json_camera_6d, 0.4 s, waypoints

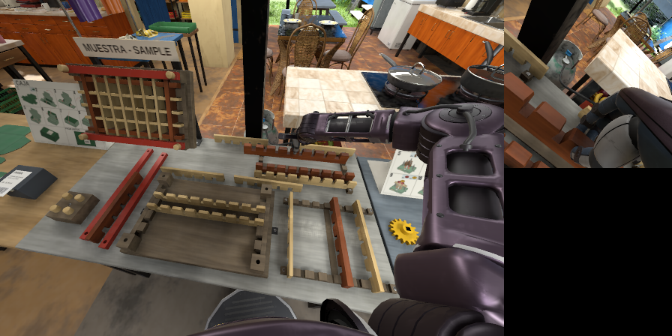R 166 -72 676, 0 64 77, 15 -76 64, 12, tips 13 27 105, 21 51 106, 5 51 105, -8 33 50, -18 33 45. Base. Camera 606, 0 -64 -76
{"arm": {"position": [0.166, -0.072, 0.676], "rotation": [-0.989, -0.112, 0.093, 0.146, -0.757, 0.636], "gripper": 0.012, "thumb": [0.013, 0.027, 0.105], "index": [0.021, 0.051, 0.106], "middle": [0.005, 0.051, 0.105], "ring": [-0.008, 0.033, 0.050], "little": [-0.018, 0.033, 0.045]}, "base": [0.000, 0.000, 0.000]}

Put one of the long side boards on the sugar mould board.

{"arm": {"position": [0.075, -0.041, 0.646], "rotation": [-0.989, -0.110, 0.094, 0.145, -0.755, 0.639], "gripper": 0.000, "thumb": [0.014, 0.038, 0.101], "index": [0.019, 0.044, 0.104], "middle": [0.005, 0.046, 0.104], "ring": [-0.008, 0.034, 0.048], "little": [-0.018, 0.034, 0.044]}, "base": [0.000, 0.000, 0.000]}
